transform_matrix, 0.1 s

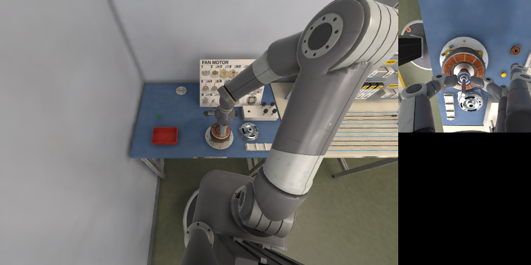R 455 141 118, 0 0 -100, 98 18 0, 23, tips 0 -26 158, 30 107 171, 0 21 160, -30 100 175. Base. Camera 3 170 873, 46 10 -88, 21 -98 0
matrix: -0.182 0.983 -0.001 0.455 0.983 0.182 -0.005 0.141 -0.005 -0.001 -1.000 0.118; gripper: 0.023; thumb: 0.000 -0.026 0.158; index: 0.030 0.107 0.171; middle: 0.000 0.021 0.160; ring: -0.030 0.100 0.175
base: 0.000 0.000 0.000

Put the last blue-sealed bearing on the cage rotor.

matrix: -0.182 0.983 0.000 0.455 0.983 0.182 -0.005 0.141 -0.005 -0.001 -1.000 0.118; gripper: 0.022; ring: -0.030 0.099 0.175
